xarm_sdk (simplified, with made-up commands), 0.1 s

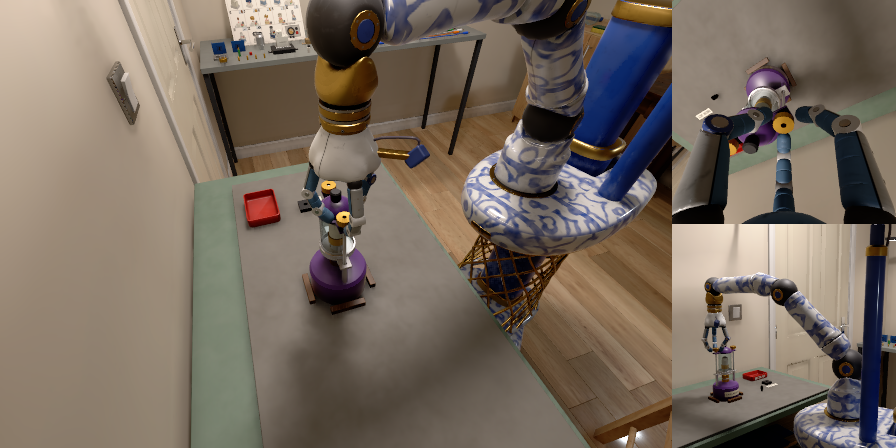R 620 41 237, 1 0 -100, 96 29 1, 31, tips 0 -24 146, 21 12 146, -20 12 146. Base. Camera 804 342 567, -35 -62 -70, -86 51 -2
arm.set_servo_cartesian([620.4, 41.3, 237.2, 179.5, 0.1, 107.1])
arm.set_gripper_position(186)
arm.move_thumb(0.0, -23.6, 146.1)
arm.move_index(20.5, 11.8, 146.3)
arm.move_middle(-20.2, 11.6, 146.5)
base.move(0.0, 0.0, 0.0)

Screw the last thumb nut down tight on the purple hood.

arm.set_servo_cartesian([619.6, 40.8, 248.9, 179.5, 0.1, 107.1])
arm.set_gripper_position(137)
arm.move_thumb(0.0, -19.7, 146.1)
arm.move_index(16.6, 9.9, 146.4)
arm.move_middle(-16.5, 9.7, 146.5)
base.move(-0.1, -0.1, 0.0)
